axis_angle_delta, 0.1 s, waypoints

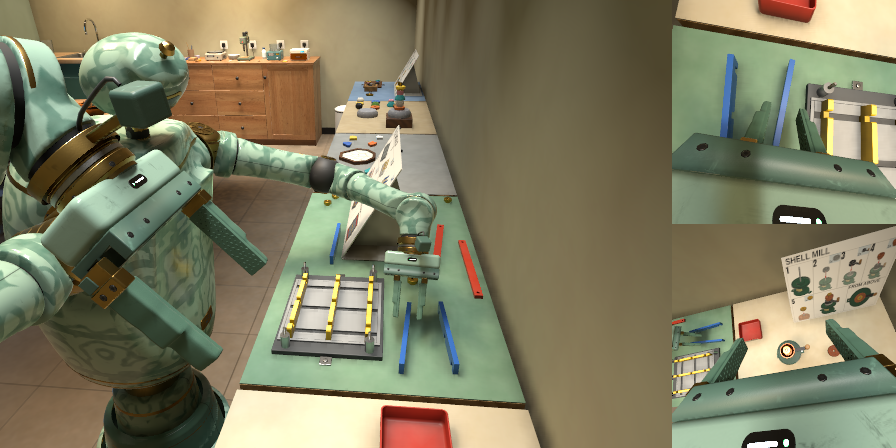R 395 -448 441, 68 -2 -73, -1 -100 2, 110. L 569 35 67, -6 -60 -80, -99 10 0, 36. Base. Camera 513 -732 652, -10 89 -45, 99 11 -2

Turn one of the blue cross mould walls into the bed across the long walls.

right position: 0.0 0.0 0.0
left position: -0.2 -1.8 -2.4
base: 0.0 -0.1 0.0
